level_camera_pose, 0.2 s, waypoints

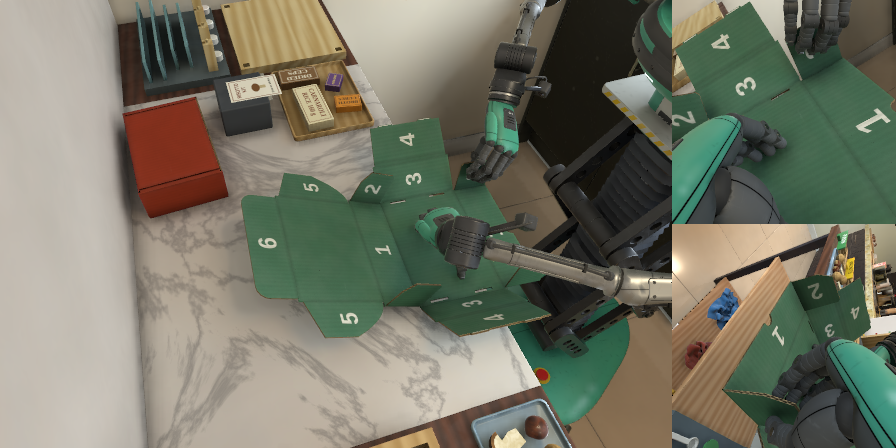R 285 727 709, -47 87 -11, 25 1 -97, 16, tips 16 32 123, 21 62 125, 4 64 125, -13 66 122, -28 69 109. L 212 762 542, 17 98 8, 23 4 -97, 91, tips 17 8 124, 21 -98 126, 5 -98 124, -12 -99 122, -28 -98 106. Base. Camera 779, 0 79 62, 100 0 0
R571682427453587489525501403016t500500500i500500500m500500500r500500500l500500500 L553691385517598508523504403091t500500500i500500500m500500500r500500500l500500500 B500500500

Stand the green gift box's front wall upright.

R571682428452587489525501403019t500498501i500500501m500498500r500497500l500497500 L554694385517598510524506403076t498495501i500501500m499500501r500501500l500499500
